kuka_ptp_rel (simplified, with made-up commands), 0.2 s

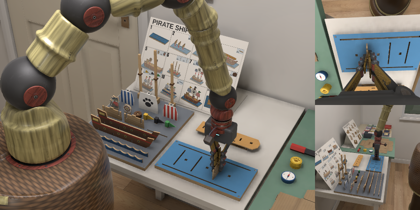R joints 21 45 33 84 0 17 -33, 549 -202 28, 0 0 -100, -21 98 0, 4. Torso joints 407. Base. Camera -508 -922 1207, 59 55 -59, 67 -74 -2

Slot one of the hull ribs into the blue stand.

PTP_REL {A1 0.02, A2 -0.07, A3 0.04, A4 0.08, A5 0.06, A6 -0.06, A7 -0.08}
GRIP(18.1)
